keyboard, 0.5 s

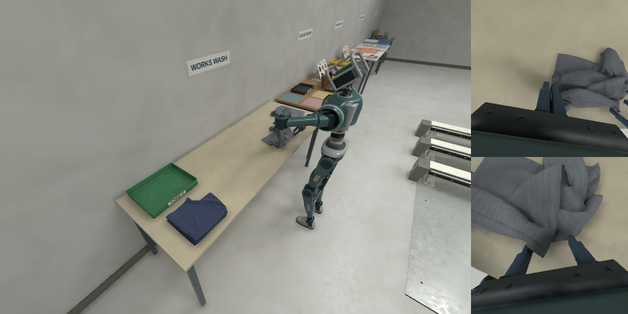R 588 1071 1723, -54 84 7, 15 1 99, 70. L 328 892 1506, -33 89 33, 72 1 69, 4. Base. Camera 1110, -1 62 78, 100 2 0

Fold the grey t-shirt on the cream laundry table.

R> d7 r28 s3 k1 e2 l4 L> z2
